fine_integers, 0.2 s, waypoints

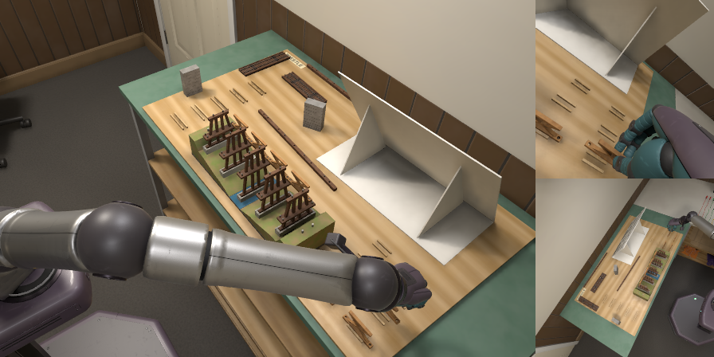R 601 -452 91, 0 0 -100, 100 0 0, 2, tips 15 38 125, 21 55 125, 5 54 123, -10 40 66, -21 39 59. Base. Camera 193 -633 861, 39 55 -74, 82 -58 0
60140,-45196,9077,22209,22166,21,184,1486,3789,12516,2092,5510,12484,450,5438,12334,-967,4001,6564,-2148,3923,5933,0,0,0

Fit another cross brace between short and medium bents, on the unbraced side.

59796,-43555,11815,22242,22198,-56,41,1446,4585,12283,2055,5017,12310,448,5009,12123,-968,4003,6572,-2132,3923,5940,17,-1,0
